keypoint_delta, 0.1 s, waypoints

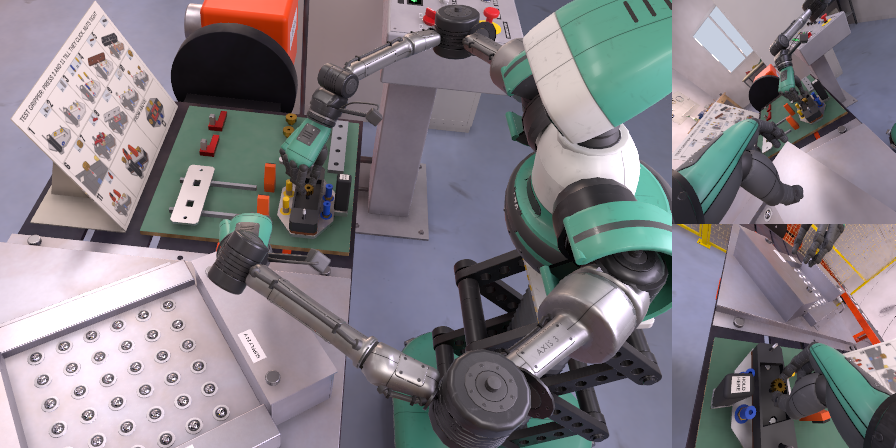R 5 874 922, 1 100 -1, -59 0 -81, 7, tips 15 31 124, 15 61 126, 7 45 64, -10 43 57, -22 42 52. L -67 772 637, -1 98 21, 2 21 -98, 67, tips 15 -6 125, 24 -88 126, 6 -88 125, -10 -40 66, -21 -39 59. Base. Camera 951, 5 73 68, 100 -7 0

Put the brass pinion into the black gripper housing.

R500510504494500491503499502t500508498i501492498m500500501r500500500l500500500 L498500501504499503504502495t500500500i500500500m500500500r500500500l500500499 B500500500
